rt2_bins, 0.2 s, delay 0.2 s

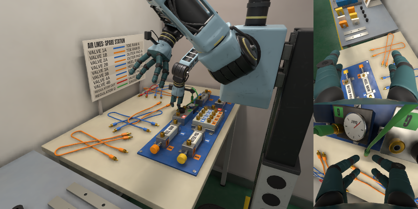R 401 -185 59, 19 -28 -94, -16 94 -31, 27, tips 19 -21 131, 19 22 131, -19 22 131, -19 -22 131. L 346 202 314, 22 60 -77, 94 -35 0, 112, tips 19 66 131, 19 -66 131, -19 -66 131, -19 66 131. Base. Camera -11 738 495, 47 -79 -40, -86 -50 -2

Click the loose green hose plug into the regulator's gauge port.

0 129 126 121 129 130 115 195 128 128 128 128 128 128 128 128 128 128 128 128 128 128 128 128 128 128 0 128 128 128 128 128 128 128 128 128 128 128 128 128 128 128
